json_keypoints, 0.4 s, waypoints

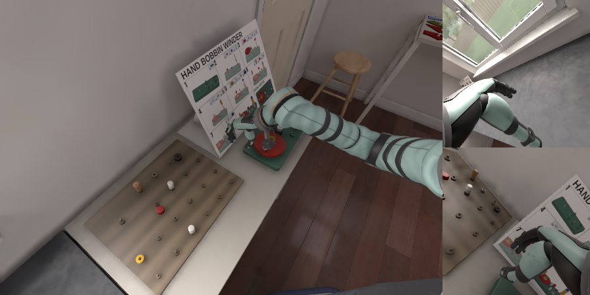R 299 -544 97, -1 0 -100, 80 -60 0, 37, tips 13 15 104, 20 64 105, 5 64 105. L 538 158 318, 0 0 -100, -100 0 0, 81, tips 13 10 103, 18 -89 104, 3 -90 105. Base. Camera 402 -136 612, -7 -60 -79, -100 8 3
{"right": {"points": [299.3, -544.3, 217.3, 276.1, -527.2, 97.4, 321.2, -561.3, 97.2], "thumb": [12.9, 14.7, 104.4], "index": [20.3, 63.7, 105.4], "middle": [5.4, 63.9, 105.2]}, "left": {"points": [538.2, 158.1, 438.3, 487.6, 158.4, 318.5, 588.2, 158.5, 318.2], "thumb": [12.8, 10.3, 103.3], "index": [17.8, -89.0, 104.3], "middle": [3.4, -89.5, 105.3]}, "base": [0.0, 0.0, 0.000]}

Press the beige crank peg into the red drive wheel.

{"right": {"points": [443.2, -498.1, 213.5, 419.5, -482.6, 93.6, 467.2, -512.6, 93.5], "thumb": [13.0, 15.2, 104.5], "index": [20.2, 63.8, 105.3], "middle": [5.3, 63.3, 105.2]}, "left": {"points": [538.1, 158.3, 438.3, 487.5, 158.6, 318.5, 588.1, 158.6, 318.1]}}
